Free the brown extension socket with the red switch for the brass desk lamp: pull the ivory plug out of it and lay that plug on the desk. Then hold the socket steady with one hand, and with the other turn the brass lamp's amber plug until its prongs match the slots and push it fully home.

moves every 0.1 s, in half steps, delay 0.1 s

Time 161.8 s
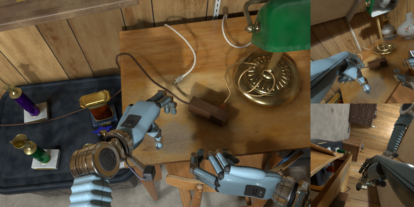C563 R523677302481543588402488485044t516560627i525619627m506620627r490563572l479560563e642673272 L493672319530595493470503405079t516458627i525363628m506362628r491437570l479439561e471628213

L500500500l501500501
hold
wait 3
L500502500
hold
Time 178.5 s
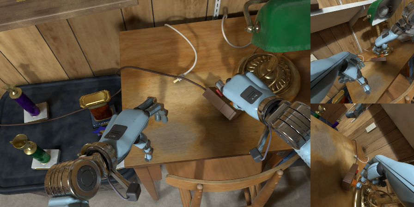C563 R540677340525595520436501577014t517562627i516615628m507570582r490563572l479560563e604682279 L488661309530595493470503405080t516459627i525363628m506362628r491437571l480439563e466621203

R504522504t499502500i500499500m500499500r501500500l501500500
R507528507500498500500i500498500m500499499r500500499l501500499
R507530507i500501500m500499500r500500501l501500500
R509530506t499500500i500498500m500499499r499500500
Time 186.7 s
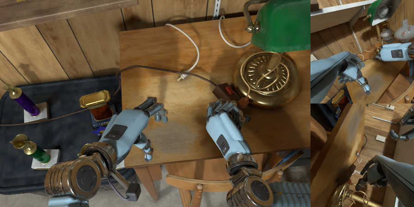C563 R539675329566540563431501572020t516557629i516617627m507569581r491562567l479560560e603682275 L488661309530595493470503405080t516459627i525363628m506362628r491437571l480439563e466621203

R501476484493492507500
R501488493r499500503
Rr499501502
Rt499501500
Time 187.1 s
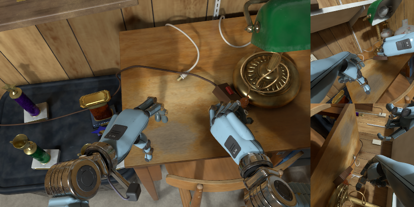C563 R539670326559548565426501567017t517560627i516617627m507570582r491562570l479560562e604683274 L488661309530595493470503405080t516459627i525363628m506362628r491437571l480439563e466621203

hold
hold
hold
hold
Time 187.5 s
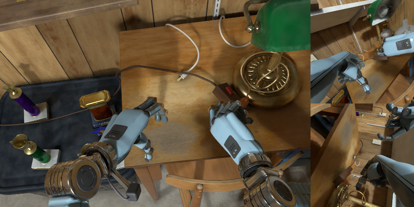C563 R539670326560548565426501567017t517560627i516617627m507569582r490563571l479560563e603683274 L488661309530595493470503405080t516459627i525363628m506362628r491437571l480439563e466621203

hold
hold
hold
hold
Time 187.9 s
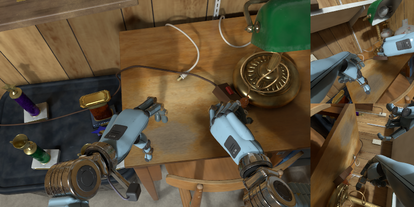C563 R539670326560548565426501567017t517560627i516617627m507569582r490563571l479560563e603683274 L488661309530595493470503405080t516459627i525363628m506362628r491437571l480439563e466621203

done
